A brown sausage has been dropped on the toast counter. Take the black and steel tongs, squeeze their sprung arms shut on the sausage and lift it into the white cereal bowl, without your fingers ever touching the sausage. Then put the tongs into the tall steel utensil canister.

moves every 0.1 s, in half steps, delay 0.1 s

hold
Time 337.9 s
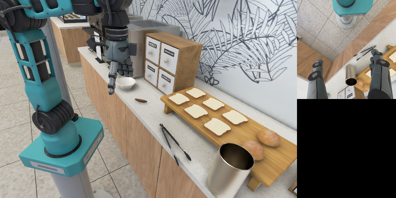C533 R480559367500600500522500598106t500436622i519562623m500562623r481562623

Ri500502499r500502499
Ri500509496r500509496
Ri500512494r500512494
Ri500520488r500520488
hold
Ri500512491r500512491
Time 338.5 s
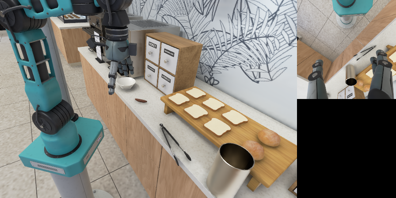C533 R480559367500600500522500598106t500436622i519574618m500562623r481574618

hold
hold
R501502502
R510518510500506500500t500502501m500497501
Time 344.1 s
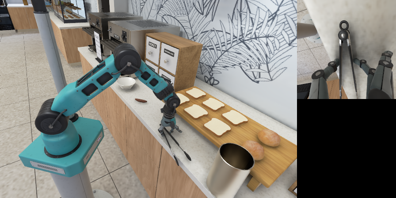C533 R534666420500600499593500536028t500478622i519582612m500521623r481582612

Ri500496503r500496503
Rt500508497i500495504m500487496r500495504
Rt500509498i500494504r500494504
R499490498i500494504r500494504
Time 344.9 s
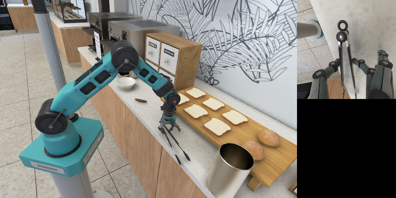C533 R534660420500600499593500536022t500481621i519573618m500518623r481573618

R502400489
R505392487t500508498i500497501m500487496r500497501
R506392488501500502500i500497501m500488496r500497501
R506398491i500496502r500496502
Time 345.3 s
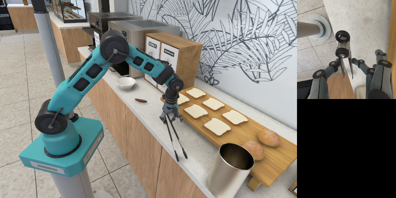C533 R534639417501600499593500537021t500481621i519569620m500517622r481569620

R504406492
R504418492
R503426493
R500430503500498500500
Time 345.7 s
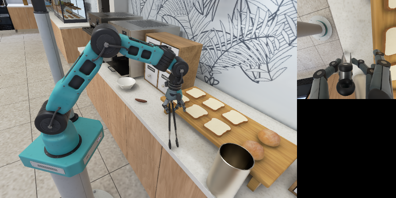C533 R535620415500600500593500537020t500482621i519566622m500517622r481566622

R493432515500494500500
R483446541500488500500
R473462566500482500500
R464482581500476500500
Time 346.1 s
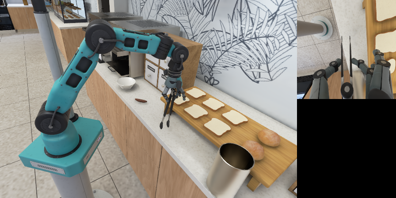C533 R532607421500600500591500542020t500482621i519565622m500517622r481565622

R460494589500474500500
R458500590500474500500
R460500592501474502500
R460500589501476502500
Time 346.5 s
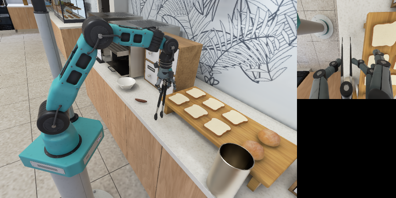C533 R524605440501600500581500559020t500482621i519565622m500517622r481565622

R461502591500474500500
R460500592500474500500
R458500590500474500500
R458500590500474500500
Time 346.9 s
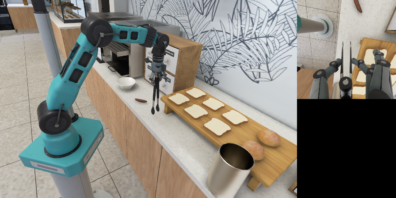C533 R516606459500600499568500573020t500482621i519565622m500517622r481565622

R460500589501474502500
R460500589501476502500
R458500590500476500500
R460500592500474500500
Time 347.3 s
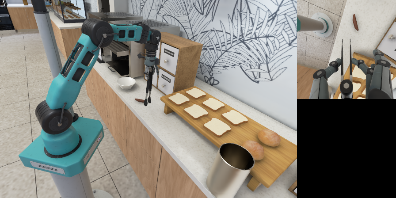C533 R506606481500600499551500586020t500482621i519565622m500517622r481565622

R460500589500474500500
R465500579502478499500
R468500566501482502500
R477500551501486502500
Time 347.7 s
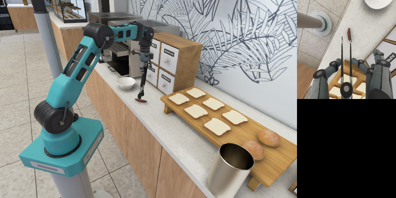C533 R499606496501600500538500593020t500482621i519565622m500517622r481565622

R485500535500490500500
R491500519500494500500
hold
hold
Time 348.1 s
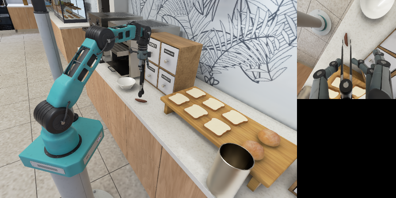C533 R496606503500600499531501595020t500482621i519565622m500517622r481565622

R499510498502498499500
R496524498
R495536496500496500500
R495542496
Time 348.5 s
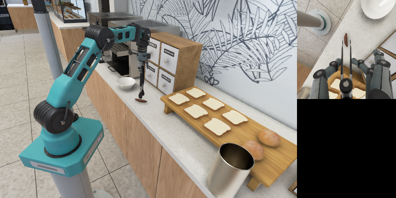C533 R496609502500600500530500595020t500482621i519565622m500517622r481565622

R496540498500496500500
R497534500
R499524498
R499516498
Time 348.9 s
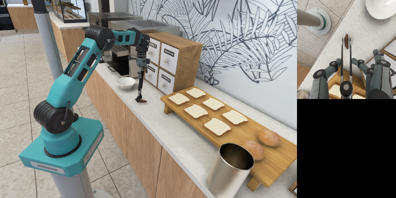C533 R495618502500600500528500596020t500482621i519565622m500517622r481565622

R500510500
hold
Rt500508497m500490498
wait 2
R503502498
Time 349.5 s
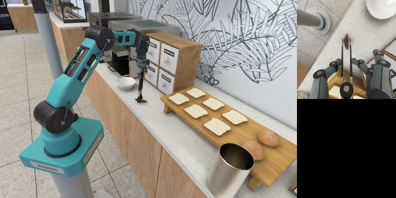C533 R495618502500600500528500596019t500483621i519565622m500517623r481565622

R508498497
R510500498
R508502497
R503504498
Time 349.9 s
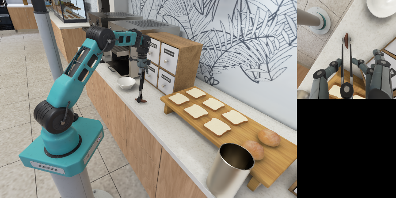C533 R496618502500600500528500596019t500483621i519565622m500517623r481565622

R500506500
hold
R500506500
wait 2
R500500500
R503494500t500506498m500488496
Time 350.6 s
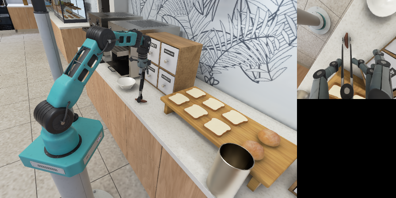C533 R497618501500600500528500596019t500483621i519565622m500517623r481565622

R506494498
R506496498
hold
hold
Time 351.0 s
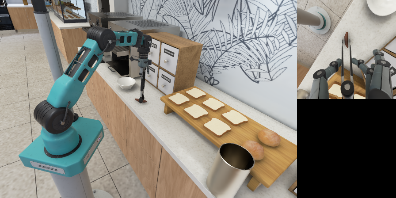C533 R498618501500600500528500596019t500483621i519565622m500517623r481565622

hold
R498494501
R497490502
hold
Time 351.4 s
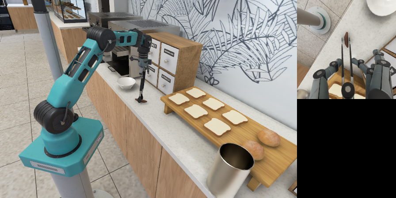C533 R498617501500600500528500596019t500483621i519565622m500517623r481565622

R497498502
R497500502
R497500502
R497500502
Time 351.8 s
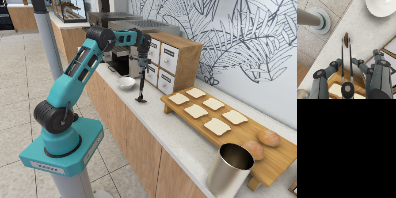C533 R497617502500600500528500596019t500483621i519565622m500517623r481565622

R497502502
R497506502
R498510501
hold
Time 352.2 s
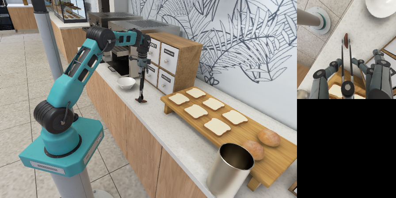C533 R496618502500600500528500596019t500483621i519565622m500517623r481565622

hold
hold
Rt500512496i500502499m500481492r500502499
Rt500518492m500471485
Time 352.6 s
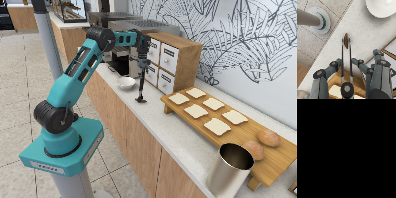C533 R496618502500600500528500596019t500483621i519565622m500516623r481565622

Rt500519491i500501499m500471484r500501499
R500502500t500520491m500472484
Ri500499500r500499500
hold
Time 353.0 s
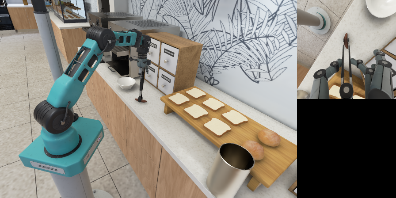C533 R496618502500600500528500596014t500485620i519566621m500514622r481566621

R500496500
R500488500
R500470500
R500454500
R500446500
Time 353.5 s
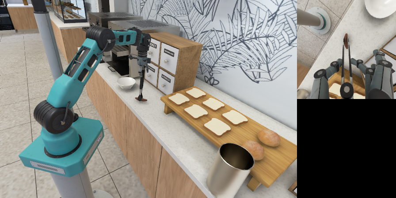C533 R496614502500600500528500596014t500485620i519566621m500514622r481566621

R500448500
R500466500
hold
R500498500
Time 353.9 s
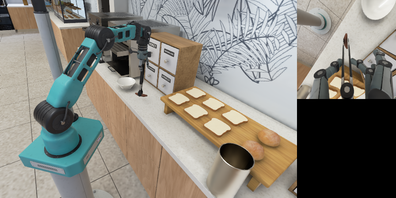C533 R496606502500600500528500596014t500485620i519566621m500514622r481566621

hold
hold
hold
hold
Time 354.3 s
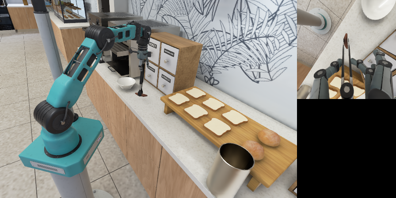C533 R496606502500600500528500596014t500485620i519566621m500514622r481566621

hold
hold
hold
R488486514502500499500
R473472531503498498500
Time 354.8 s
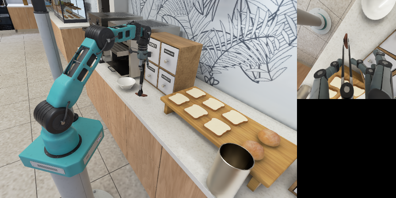C533 R496606502500600500528500596014t500485620i519566621m500514622r481566621

R455462551508496494500
R443458565511496495500
R434462573513496494500
R432474577513496494500
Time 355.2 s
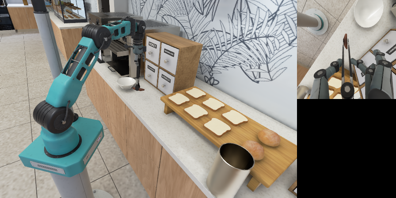C533 R488598512503600505526494596014t500485620i519566621m500514622r481566621

R429484579515496494500
R432494577517496496500
R437508571515496497500
R443524565512496496500
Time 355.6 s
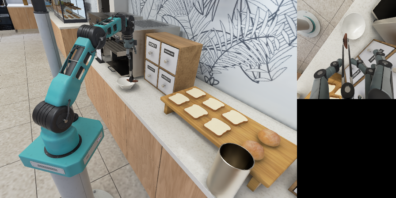C533 R474595529507599515523483596014t500485620i519566621m500514622r481566621

R459540546509498499500
R471552532
R485556518503500500500
R490554510
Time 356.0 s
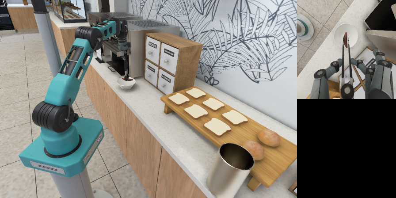C533 R464603540508597522521477595014t500485620i519566621m500514622r481566621

R495544503
R497532502
R498516501
hold
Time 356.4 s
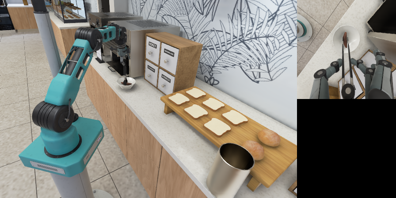C533 R463612541508597522521477595014t500485620i519566621m500514622r481566621

hold
Rt500516493m500474487
Rt500513496i500499501m500480491r500499501
Rt500510497m500483493
Rt500508498m500486495
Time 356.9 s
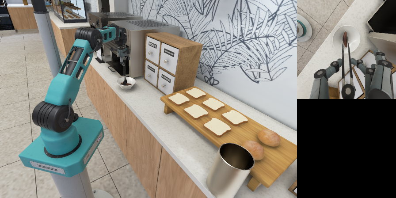C533 R463613541508597522521476595014t500485620i519566622m500514622r481566622

Rt500507498m500488496
R500496500t500506498m500490496
R500482500t500505498m500491496
R499462496i500501499r500501499
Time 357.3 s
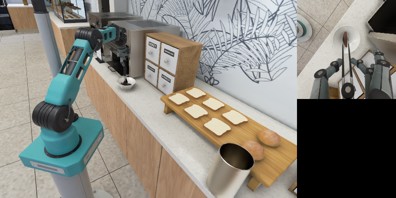C533 R463613541508597522521477595016t500484621i519565622m500515623r481565622

R500430490t500504499i500502499m500491497r500502499
R501412487i500503499m500491497r500503499
R501436492i500503499r500503499
R500478497i500503499r500503499
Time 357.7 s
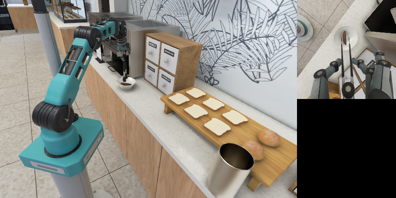C533 R463600540508597522521476595020t500482622i519566621m500517623r481566621

Ri500502499m500491497r500502499
Ri500502499r500502499
R500498497t500507498i500502498m500489496r500502498
R511492480502500499500t500511496i500501499m500483493r500501499
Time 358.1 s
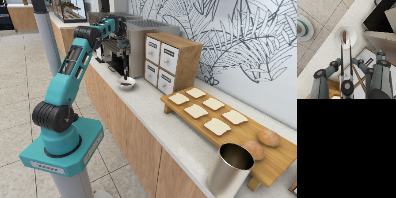C533 R463597539508597522521476595021t500482622i519569620m500517624r481569620

R524484461502500496500t500513495i500499500m500480491r500499500
R538474436502500496500i500497501r500497501
R547468418502500496500i500496502m500483493r500496502
R552464410503500493500t500511496
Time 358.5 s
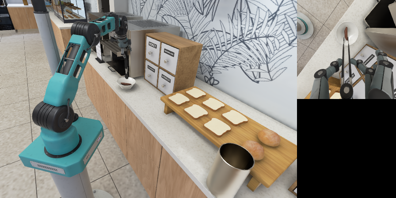C533 R467594531510597523520475595013t500485621i519569620m500513622r481569620

R553464409503500493500
R555464408503500493500
R554464406500502493500
R552464407500502493500
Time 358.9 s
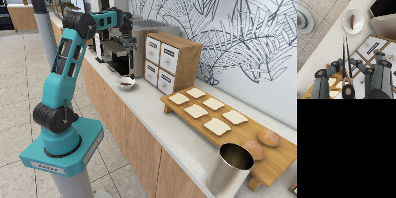C533 R479587512514596526519472594011t500486621i519566621m500512622r481566621

R552466410500500493500
R552466410499500491500
R553466409499502491500
R553466409499502491500
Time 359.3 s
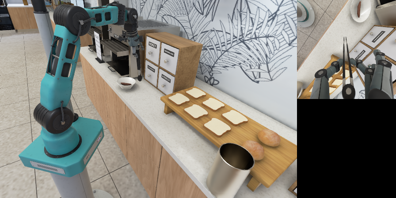C533 R489580492520595525518471594011t500486621i519566621m500513622r481566621

R552468410499502491500
R552468407498502490500
R554470406496502491500
R553474409496502491500
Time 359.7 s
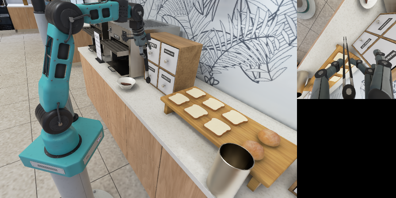C533 R501573472527593524517470594011t500486621i519566621m500513622r481566621

R555476408495502489500
R554478406493502490500
R554478406493502490500
R552482407493502490500
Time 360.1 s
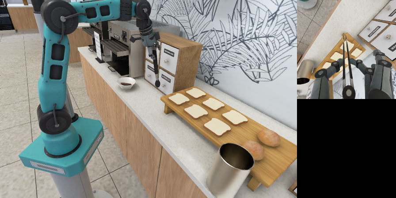C533 R512568452533592521517473595011t500486621i519566621m500513622r481566621

R554484406493504490500
R554486406491504491500
R554488406491502491500
R555490405491502491500
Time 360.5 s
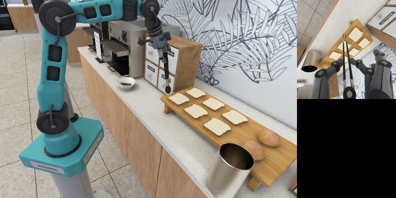C533 R523564432540590515517477596011t500486621i519566621m500513622r481566621

R555492405491502491500
R554494406490504492500
R554496403490504492500
R555498405490504492500
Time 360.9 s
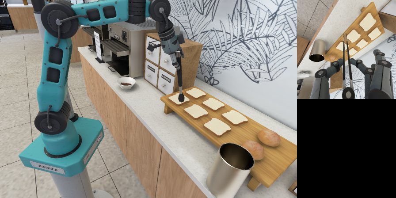C533 R535562412545589509517482597011t500486621i519566621m500513622r481566621

R554498406490502492500
R554500406488502494500
R554500403488504494500
R555500405491504494500
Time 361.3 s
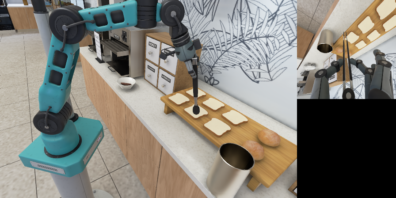C533 R547562391549587501518488598011t500486621i519566621m500513622r481566621

R554500406491502494500
R554502403489502495500
R554500406489502495500
R551500416492502496500
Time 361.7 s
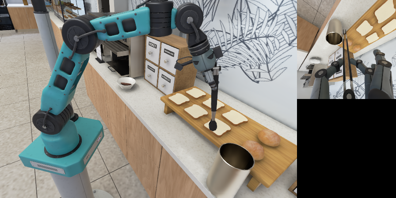C533 R558562370552585494520495598011t500486621i519566621m500513622r481566621

R543500426492502496500
R531500444495502496500
R524500458496502498500
R514498478
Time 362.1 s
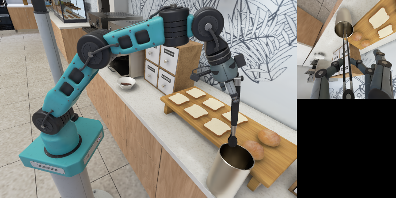C533 R567562354554583489521499598011t500486621i519566621m500513622r481566621

R505500494
hold
R500500500
R500502500
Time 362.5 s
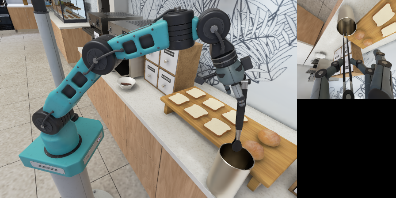C533 R569562351554583488521500598011t500486621i519566621m500513622r481566621

R504522499
R509546499501502504500
R516570498502502506500
R523586498501500509500
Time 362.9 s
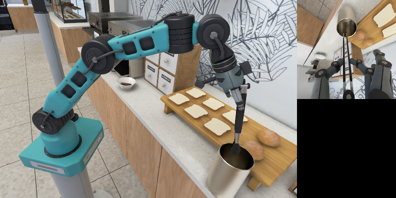C533 R570567351553584488522500598011t500486621i519566621m500513622r481566621

R525592497502500510500
R528596498502500510500
R525592497502500510500
R525592497502500510500
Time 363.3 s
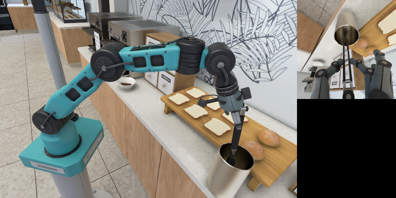C533 R576586351547588489522500598011t500486621i519566621m500513622r481566621

R525590497501500509500
R523588498503500508500
R520576501503500508500
R516560498502500506500
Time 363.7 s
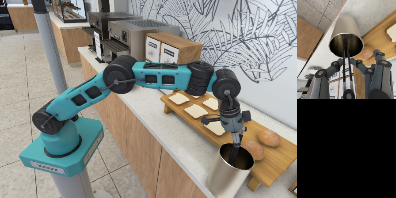C533 R581606350541591491522500598011t500486621i519566621m500513622r481566621

R512540499501500504500
R506526498
R503510500
hold
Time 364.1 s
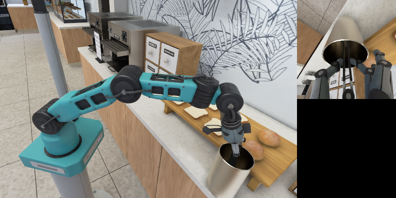C533 R583616350537592492522500598011t500486621i519566621m500513622r481566621

hold
hold
R500500500t500504498m500492497
Rt500499500m500499500
